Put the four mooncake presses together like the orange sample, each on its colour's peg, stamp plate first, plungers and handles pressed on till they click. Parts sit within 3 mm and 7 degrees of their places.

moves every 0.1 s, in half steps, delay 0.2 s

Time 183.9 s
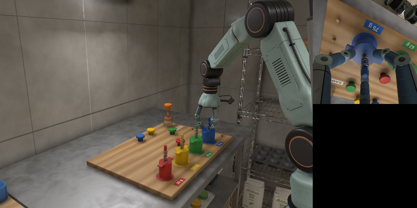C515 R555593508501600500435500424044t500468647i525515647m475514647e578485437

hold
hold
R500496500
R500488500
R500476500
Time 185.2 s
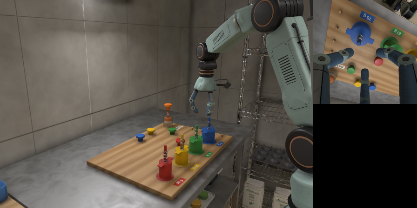C515 R547575505500600500433500426051t500467647i529517647m471517647e580482430

R420548470500506500500
R429558475500506502500
R448566482498506502500
R466568487498506502500
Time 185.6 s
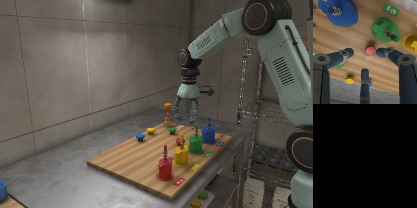C515 R529583498501600500430501429051t500467647i529517647m471517647e574484431

R483552495
R493534497
R500516500
hold
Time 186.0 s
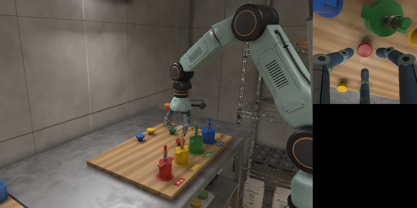C515 R523595496500600500427500431051t500467647i529517647m471517647e568488435

R500500500
hold
R500502500
R500510500
R502520500
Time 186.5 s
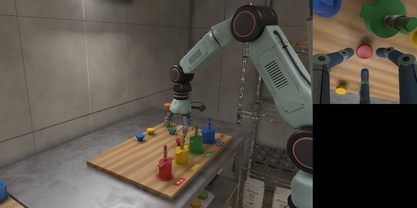C515 R523597496500600500427500431051t500467647i529517647m471517647e567489436

R502530500
R500534500
R500528500
R500518500
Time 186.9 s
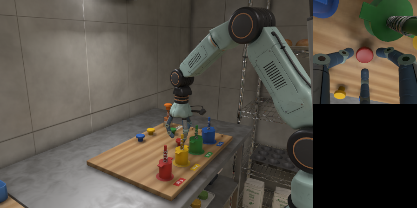C515 R523602496500600500427500431051t500467647i529517647m471517647e567490437

hold
hold
R500500500
hold
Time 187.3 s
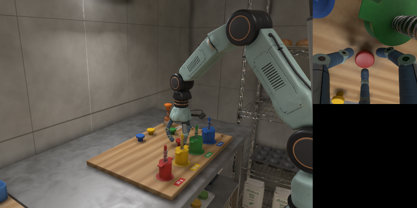C515 R523605496500600500427500431051t500467647i529517647m471517647e565491439

Rt500505500i495497500m504497500
hold
Rt500505500m504498500
Rt500505500i495497500m505498500
Rt500505500i495497500m504498500
Rt500505500i495497500m504497500
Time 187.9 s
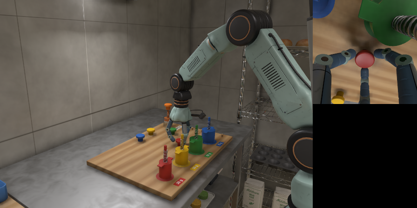C515 R523605496500600500427500431041t500472647i524514647m475514647e565491439

Rt500502499i498498499m501499499
Rt500507497i491494496m509495496
Rt500513494i484490491m516491492
Rt500516493i480488489m520489490
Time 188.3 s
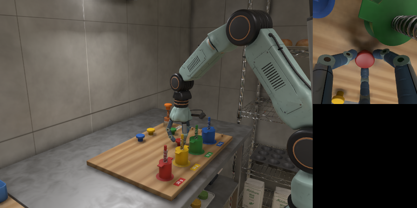C515 R523605496500600500427500431037t500474647i522513647m477513647e565491439

R500498500m519489491
R500486500
R500470498
R497444492
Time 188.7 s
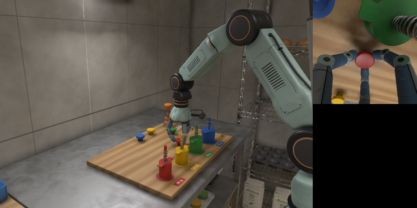C515 R523604496500600500427500431034t500475646i521513646m478513646e566491438

R493422481t500510496i487492494m513493495
R488414461
R482416442500500498500t500511496i486491494
R478428427t500513495i484490492m516491493
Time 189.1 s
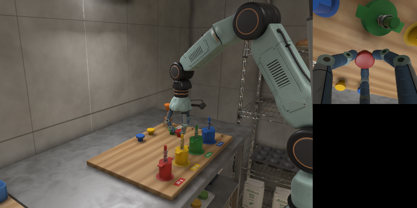C515 R522591493499600500427500431034t500475646i521513646m478513646e569487434

R472440415t500515494i482489491m518490492
R469450410m519489491
R470460406i481488490
R468468402
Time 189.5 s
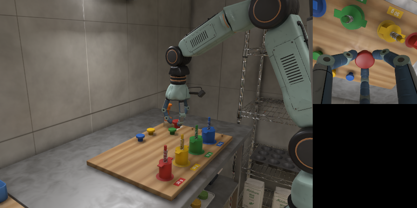C515 R517576476500600501427500431034t500475646i521513646m478513646e574480422

R468476400
R468484400
R468494400
R468506404
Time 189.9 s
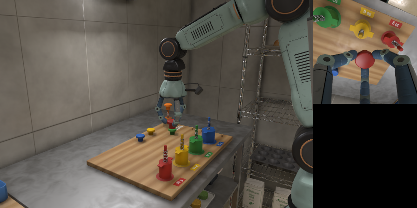C515 R509569452500600500427501431034t500475646i521512646m478513646e581476412

R472520417
R481526448
R492528477
R497518494t500513495i484490492m515491493
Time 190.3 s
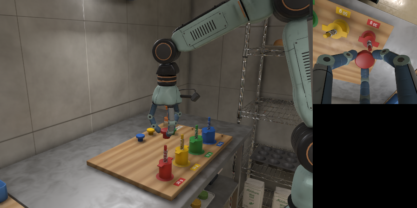C515 R504572435500600500427501431034t500475646i521512646m478513646e581476410

R500506498500500500500t500511496i487492494m512493495
hold
R500500500
hold
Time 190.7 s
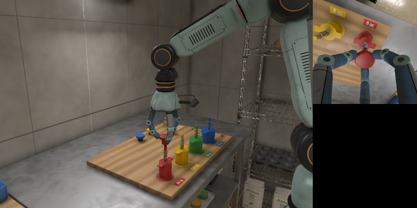C515 R504575434500600500427500431034t500475646i521513646m478513646e580476410

R500502500
R502506500
R502508500
R500510500
R500510500
R500512500
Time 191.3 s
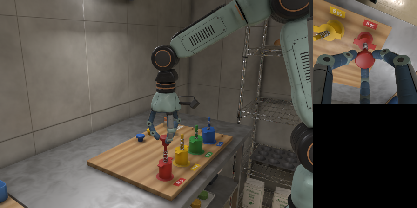C515 R504576434500600500427500431035t500475646i521513646m478513646e579476410

R500512500
R500510500
R500510500
R500510500
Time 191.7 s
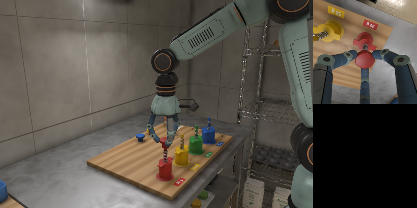C515 R504578434500600500427500431035t500475646i521513646m478513646e578477411

R500508500
hold
Ri486491493m513492494
Rt500513495i484490493m515491493
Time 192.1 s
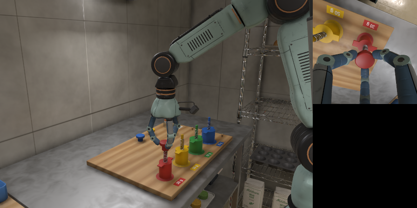C515 R504580434500600500427500431034t500475646i521513646m478513646e578477411

Rt500518492i478486488m521487489
R500506500t500529484i466480476m533480477
R500512500t500535479i460476467m540477468
R500518500t500535479i460476467
R500524500t500534479
R500528500500500500500i460476467
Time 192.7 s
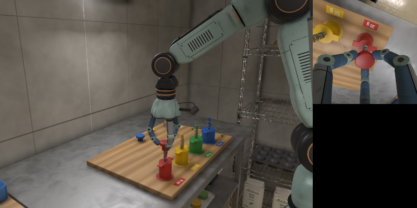C515 R504581434500600500427500431033t500476646i520513646m479513645e577477411

R500532500
R500534500
hold
R498524500
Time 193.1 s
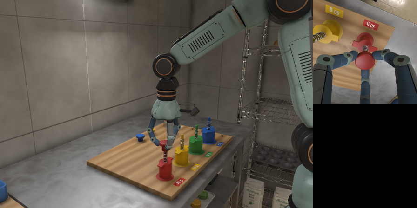C515 R504581434499600501427500431032t500477645i520513645m479513645e577477411

R498514500
R500506500
R500502500
R500502500
hold
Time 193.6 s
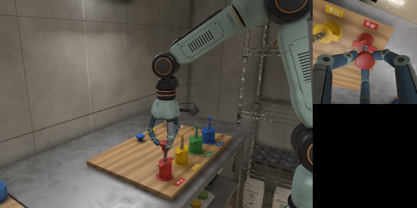C515 R504581434500600500427500431032t500477645i520513645m479513645e578477411

hold
R500500500
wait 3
Rt500521490i473484484m527484484
Rt500504499i495497499m505497499
R500502500t500498500i501501500m499501500
Rt500497500i503502500m497502500
Rt500494500i506503500m495503500
Rt500493500i507503500m494503500
Rt500494501m495502501
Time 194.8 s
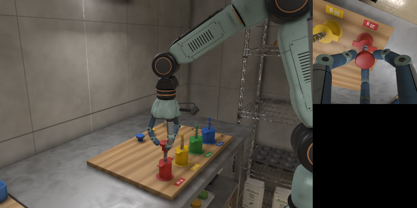C515 R504581434500600500427500431038t500474646i523514646m477514646e578477411

Rt500497501
hold
hold
hold
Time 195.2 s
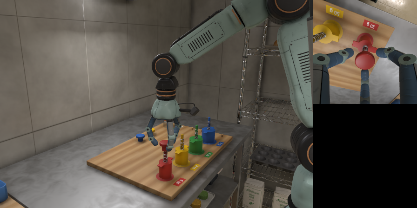C515 R504581434500600500427500431052t500467647i529517646m471517647e578477411

R500498500
R500494500
R500484500
R499472504
R496458515
R495454533
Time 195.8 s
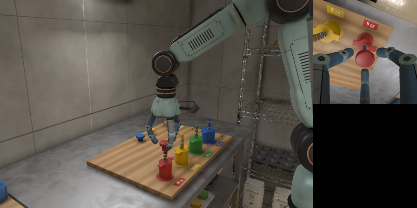C515 R504578434500600500427500431052t500467647i529517646m471517647e578477411

R492464564
R488478589
R486492600
R486498602
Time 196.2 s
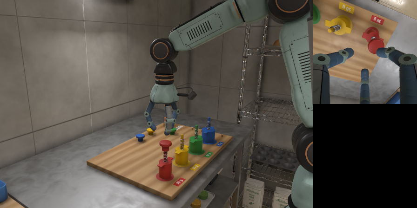C515 R503570444500600500427500431052t500467647i529517646m471517647e579477411

R486502602
R486506600
R486510600
R488514601
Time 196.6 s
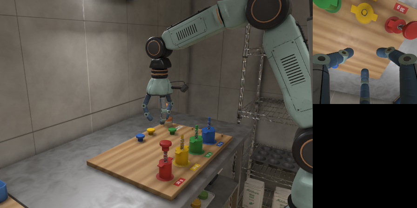C515 R499570466500600500427500431052t500467647i529517646m471517647e570481419

R488516599
R487520597
R486524600
R486528600
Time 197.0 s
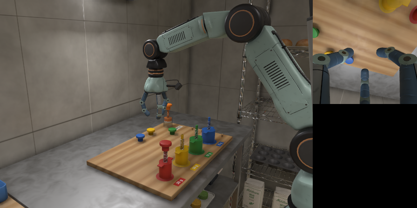C515 R496573488500600500427500431052t500467647i529517646m471517647e561489431

R487532595
R487538595
R486546591
R489556581
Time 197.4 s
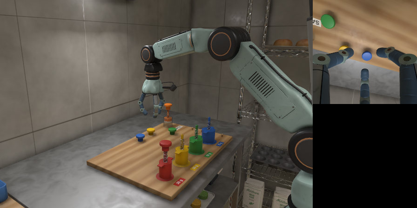C515 R493579509500600500427500431052t500467647i529517646m471517647e553503445

R490564564
R493560546
R496546525
R497528509
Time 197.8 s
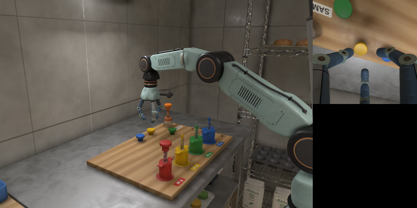C515 R491593526501600500427500431052t500467647i529517646m471517647e547526460

hold
R500504500
R500500500
hold
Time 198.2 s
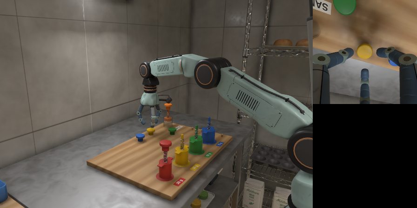C515 R490597527500600500427500431052t500467647i529517646m471517647e546528460

R500502500
R502512500
R502524500
R500532500498500500500
R500534500
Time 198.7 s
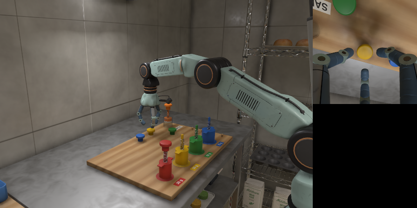C515 R491598527500600501427500431052t500467647i529517646m471517647e547528460

R500526500
R500516500
R500506500
hold
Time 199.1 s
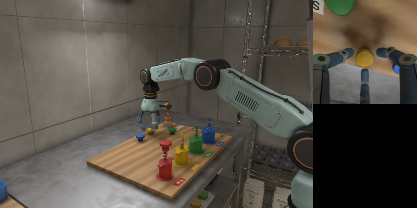C515 R491604527500600500427500431052t500467647i529517646m471517647e546529461

hold
hold
Rt500505500i497498501m504497500
hold
Rt500505500i496498500m505497500
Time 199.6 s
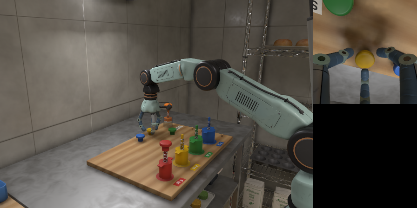C515 R491605527500600500427500431051t500467647i529517646m471517647e546530461

Rt500505500i495497500m505498500
Rt500505500i495497500m505498500
Rt500505500m505498500
Rt500500499i498499500m500499500
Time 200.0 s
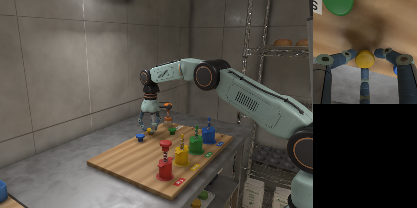C515 R491605527500600500427500431040t500473647i525514647m476514647e546530461

Rt500505498i493496497m507495497
Rt500511495i486492493m514491493
Rt500516494i480489490m520488490
R500496500m519489490
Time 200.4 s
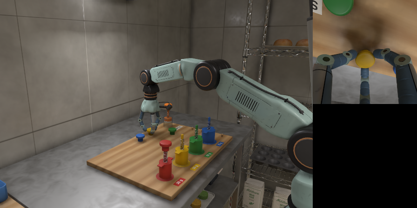C515 R491605527500600500427500431036t500475646i523513647m477513647e546530461

R500482500t500515494i482489492
R501464496
R506440485
R511424470
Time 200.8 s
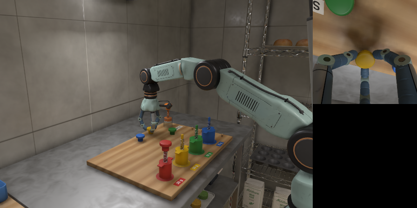C515 R491602527500600500427500431034t500476646i522513646m478512646e546529461

R521420452
R526426437
R532434424
R535444415
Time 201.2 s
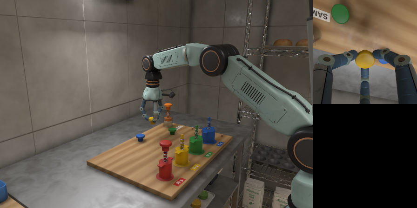C515 R494587519500600500427500431034t500476646i522513646m479513646e550516455

R537454413
R536462411
R538468409
R539472404
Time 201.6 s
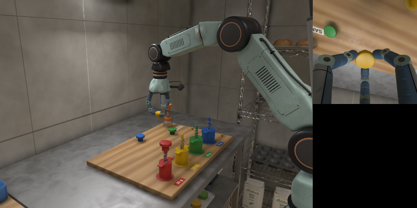C515 R503575499500600500427500431034t500476646i522513646m479513646e561492437

R539478404
R539484406
R539492404
R539500404
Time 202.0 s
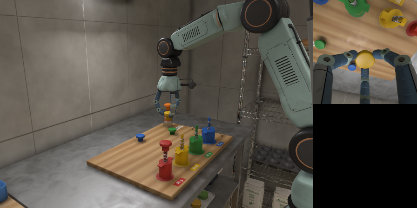C515 R510570481499600500427500431034t500476646i522513646m479513646e570483425

R535512415
R528520433
R516524461
R507524483
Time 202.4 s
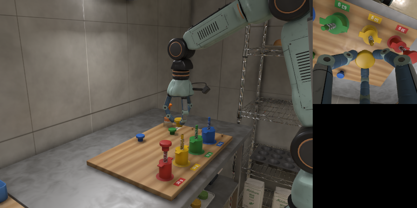C515 R519571461500600500427500431034t500476646i522513646m479513646e582476413

hold
hold
hold
hold
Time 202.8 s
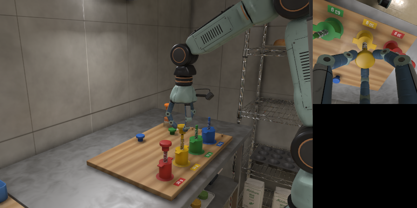C515 R520575458500600500427500431034t500476646i522513646m479513646e584475411

hold
R500504500
R500506502
R500508502
R500510500
R500512500
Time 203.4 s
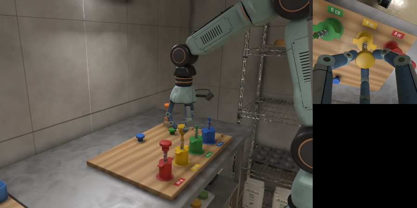C515 R520575458500600500427500431034t500476646i522513646m479513646e584475411

R498512500
R500510500
R500510500
R500512500
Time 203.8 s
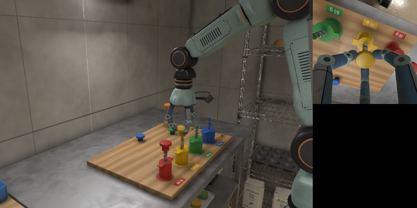C515 R520578458500600500427500431034t500476646i522513646m479513646e583476412

R500510500
Ri482488491m517488491
hold
hold
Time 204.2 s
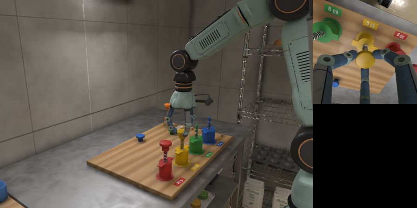C515 R520580458500600500427500431034t500476646i522513646m479513646e582476412

R500506500t500519492i478486488m522486488
R500512500t500529484i466479476m534480476
R500518500t500534479i461476468m539477468
R500524500t500534479
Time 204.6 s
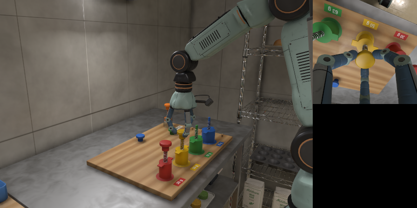C515 R520580458500600500427500431034t500476646i522512646m479512646e582476412

R500528500i460477468m540477468
R500530500
R500532498
hold
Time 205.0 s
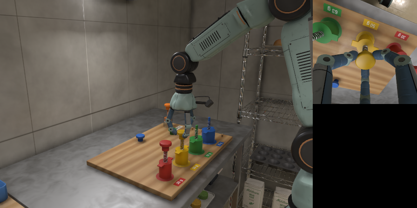C515 R520581458499600500427500431032t500477645i521513645m479513645e581476413

R500522500500500498500
R500512500
R500506500
R500500500
hold
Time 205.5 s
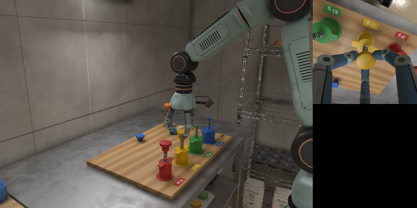C515 R520581458500600500427500431032t500477645i521513645m479513645e582476413

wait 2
Rt500518492i477486488m523486488
Rt500500499i499500500m501500500
Rt500498500i501501500m499501500
R500502500t500496500i503502500m497502500
Rt500494500i505503500m495503500
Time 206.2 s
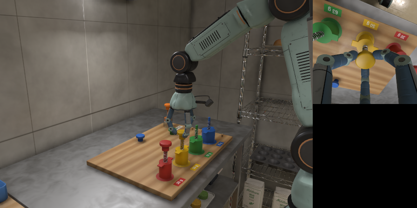C515 R520581458500600500427500431036t500475645i522514646m478513646e582476412

Rt500492501i506503500m493503500
Rt500495501m495502500
Ri502501501m497501501
hold
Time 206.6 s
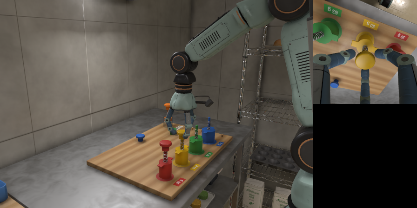C515 R520581458500600500427500431046t500469645i527516646m474516646e582476413

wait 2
R500498500
R500492500
R500482500
R499468506
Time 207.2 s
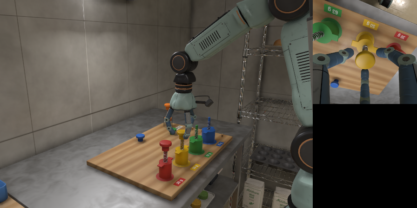C515 R520581458500600500427500431051t500467646i529517647m471517647e582476413

R499452516
R499452541
R497468571
R495486592
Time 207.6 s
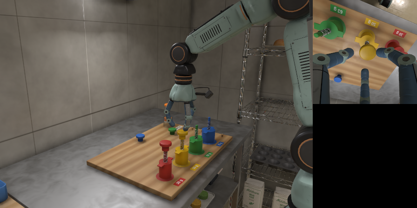C515 R520572460500600500427500431051t500467646i529517647m471517647e584476411

R494498602
R497504604
R497510604
R496518602
